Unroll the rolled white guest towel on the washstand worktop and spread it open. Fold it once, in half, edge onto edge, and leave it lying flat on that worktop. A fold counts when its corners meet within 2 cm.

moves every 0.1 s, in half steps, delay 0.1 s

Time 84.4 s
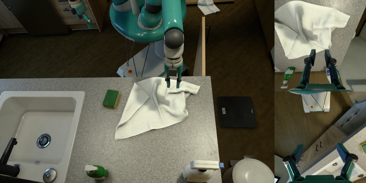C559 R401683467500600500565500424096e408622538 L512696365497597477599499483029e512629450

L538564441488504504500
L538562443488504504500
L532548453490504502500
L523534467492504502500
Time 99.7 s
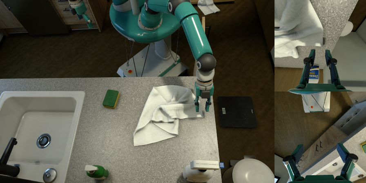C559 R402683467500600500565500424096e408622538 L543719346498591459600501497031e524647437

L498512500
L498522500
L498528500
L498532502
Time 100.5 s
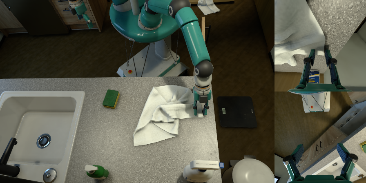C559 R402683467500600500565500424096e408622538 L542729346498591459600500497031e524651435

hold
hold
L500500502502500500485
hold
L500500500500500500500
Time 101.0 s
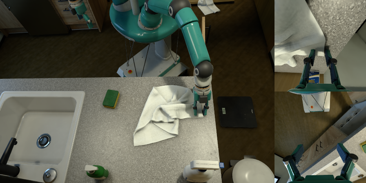C559 R402683467500600500565500424096e408622538 L542730346498591459600501497031e524651434

hold
hold
L502500500500500500497
hold
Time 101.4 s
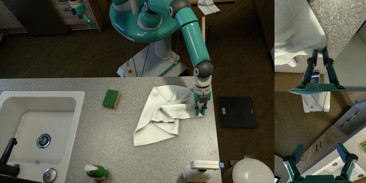C559 R402683467500600500565500424096e408622538 L542730346498591459600501497015e524651434

hold
L502500500500500498493
L502500500500500498493
hold
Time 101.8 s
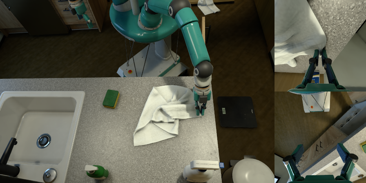C559 R402683467500600500565500424096e408622538 L542730346498591459600500497006e524651434

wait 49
L502500502
L502500504
hold
L500500502
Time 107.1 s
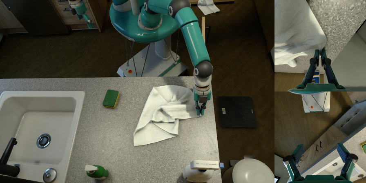C559 R402683467500600500565500424096e408622538 L542730346499591459600500497006e524651435

hold
hold
L506492506500494502500
L514480512502488502500
L523462519502480500500
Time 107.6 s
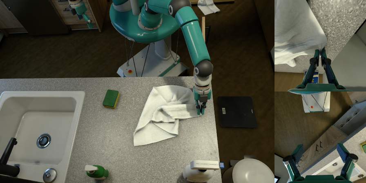C559 R402683467500600500565500424096e408622538 L543729347499591459600501500006e524650435

L531450523502472502500
L535450531504466502500
L537460537506464502500
L533474541508464502500
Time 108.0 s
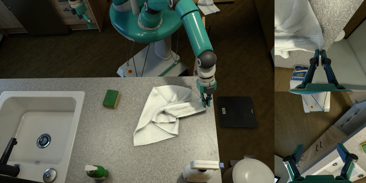C559 R402683467500600500565500424096e408622538 L549720353507592462598502522006e524644440

L531486545510466504500
L531492547510466504500
L530494549512466502500
L526496551512466502500
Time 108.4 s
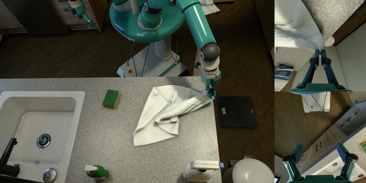C559 R402683467500600500565500424096e408622538 L556717363513595471588502547006e525640444

L522500551510466504500
L514508550510466504500
L506516550510464502500
L496524552510464502500
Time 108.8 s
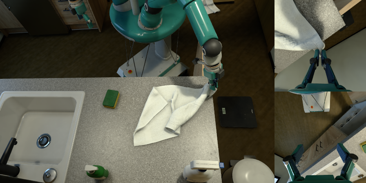C559 R402683467500600500565500424096e408622538 L560718374516597483573500569006e526637447

L490526552510466502500
L490526552510468502500
L490526548508470502500
L493518536506476502500
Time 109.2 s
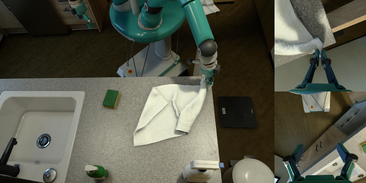C559 R402683467500600500565500424096e408622538 L558724385518598494553496585006e525635449

L495510522504484502500
L500504512
L500500504502498500500
L500498500
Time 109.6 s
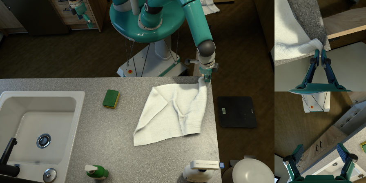C559 R402683467500600500565500424096e408622538 L558727390517598498544494590006e525634450

hold
hold
hold
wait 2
L512494500498496500500
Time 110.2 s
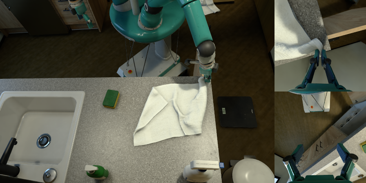C559 R402683467500600500565500424096e408622538 L557727390517598499544493590006e525634449

L526490501498492498500
L540492501498486496500
L552496500496482494500
L556504500494480494500
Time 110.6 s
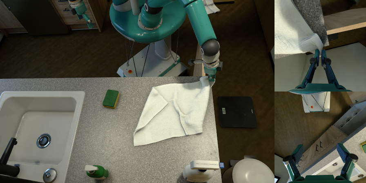C559 R402683467500600500565500424096e408622538 L564726390520598498537494593006e527635449

L550510502496482494500
L536512501496488496500
L524508501498492496500
L512502500
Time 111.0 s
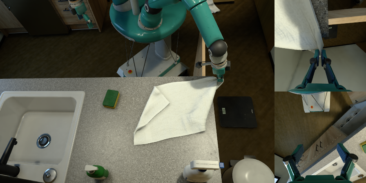C559 R402683467500600500565500424096e408622538 L573728390523597498526496597006e530638448

hold
hold
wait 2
L498484494498500500500
L494464488496500500500
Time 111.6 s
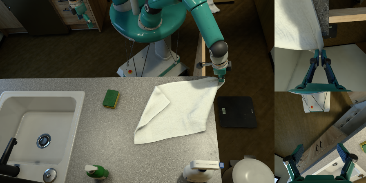C559 R402683467500600500565500424096e408622538 L574728390524597498525496597006e530639447

L489438480494500500500
L483418473492500502500
L481406467492502502500
L483402465492502502500
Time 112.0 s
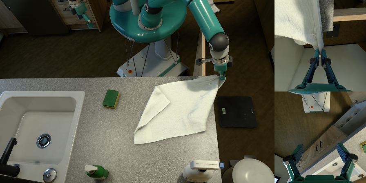C559 R402683467500600500565500424096e408622538 L571714384524597493525501597006e528635450

L483400463490500502500
L483400463490500500500
L487402464486502498500
L495404462482502495500
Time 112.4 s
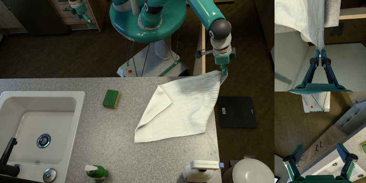C559 R402683467500600500565500424096e408622538 L567692376524596486526508596006e525633450

L505406458474502491500
L515410456468502487500
L519410457466502485500
L517414459466504485500
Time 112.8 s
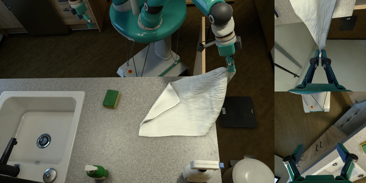C559 R402683467500600500565500424096e408622538 L569672367530589466529525592005e523631451

L509434468474502489500
L498458486484498497500
L484498513500494508500
L469534539514492514500
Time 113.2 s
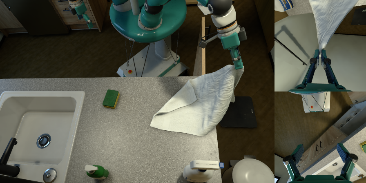C559 R402683467500600500565500424096e408622538 L570660362535581453530538588005e522630453

L460556553521492521500
L456564559525490523500
L454568557527490523500
L452570552525490523500
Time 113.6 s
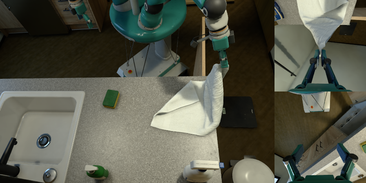C559 R402683467500600500565500424096e408622538 L561673373524592470519526595005e521626457

L450574546521488519500
L449578538518486515500
L445582530514486510500
L445584528514486508500
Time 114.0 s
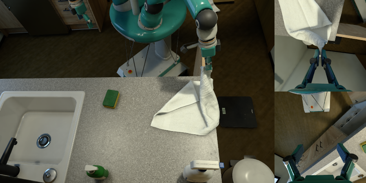C559 R402683467500600500565500424096e408622538 L550690383514598485507514599005e520625459

L445584526512486508500
L445584524510484508500
L445582524510484510500
L445576522510486510500
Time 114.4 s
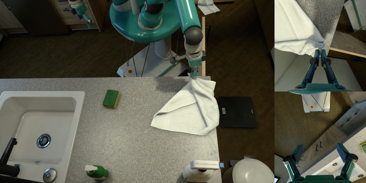C559 R402683467500600500565500424096e408622538 L537710388509599495495505600005e518625457

L447566518506486510500
L452556514502486510500
L464538511502490510500
L478522507502494508500
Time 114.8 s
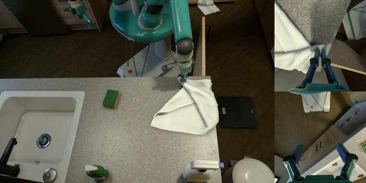C559 R402683467500600500565500424096e408622538 L526724392502600500484501599005e518628453

L490508502500496504500
hold
hold
hold
